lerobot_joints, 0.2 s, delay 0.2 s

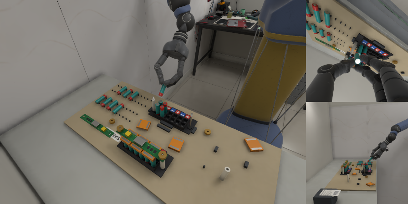R joints 70 94 -89 131 -31 -35 -3, 649 -534 148, 72 -2 -69, -23 93 -27, 3, tips 0 -16 176, 15 16 178, -15 3 175. Torso joints 712. Base. Camera 1147 -312 529, -64 -37 -67, -46 88 -5
{"j1.pos": 70.4, "j2.pos": 93.7, "j3.pos": -89.1, "j4.pos": 130.9, "j5.pos": -31.0, "j6.pos": -34.6, "j7.pos": -3.1, "grip.pos": 2, "thumb_x.pos": 0.0, "thumb_y.pos": -15.6, "thumb_z.pos": 175.8, "index_x.pos": 15.2, "index_y.pos": 16.2, "index_z.pos": 178.3, "middle_x.pos": -15.2, "middle_y.pos": 3.2, "middle_z.pos": 175.2, "t1.pos": 712.4, "forward.pos": 0.0, "left.pos": 0.0, "turn_left.pos": 0.0}

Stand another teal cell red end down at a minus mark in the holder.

{"j1.pos": 76.1, "j2.pos": 84.8, "j3.pos": -81.7, "j4.pos": 126.0, "j5.pos": -60.8, "j6.pos": -25.2, "j7.pos": 1.5, "grip.pos": 0, "thumb_x.pos": 0.0, "thumb_y.pos": -9.1, "thumb_z.pos": 173.4, "index_x.pos": 15.2, "index_y.pos": 5.5, "index_z.pos": 174.5, "middle_x.pos": -15.2, "middle_y.pos": 2.9, "middle_z.pos": 175.0, "t1.pos": 712.4, "forward.pos": 0.0, "left.pos": 0.0, "turn_left.pos": 0.0}
